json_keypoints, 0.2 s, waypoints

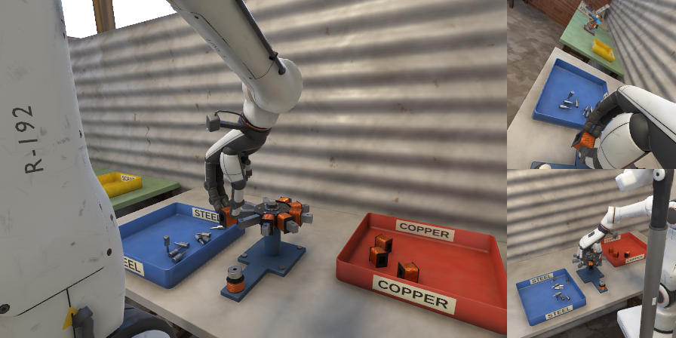R 432 243 178, 1 0 -100, 17 98 0, 25, tips 22 43 176, 33 89 178, 9 89 178, -14 58 81, -31 58 74. Base. Camera 33 -207 414, 71 66 -24, 67 -74 -3
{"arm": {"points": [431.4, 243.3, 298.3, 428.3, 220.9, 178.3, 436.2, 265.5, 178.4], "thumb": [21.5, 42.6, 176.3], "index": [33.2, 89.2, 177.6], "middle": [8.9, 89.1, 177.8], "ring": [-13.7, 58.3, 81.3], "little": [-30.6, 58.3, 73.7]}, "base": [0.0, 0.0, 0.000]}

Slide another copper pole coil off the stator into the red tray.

{"arm": {"points": [503.5, 169.5, 328.1, 500.8, 153.9, 208.1, 506.2, 184.5, 208.1], "thumb": [22.7, 54.0, 173.5], "index": [32.7, 84.0, 176.1], "middle": [8.2, 83.8, 175.4], "ring": [-14.3, 61.7, 78.9], "little": [-30.3, 58.5, 73.0]}, "base": [0.0, 0.2, 0.001]}
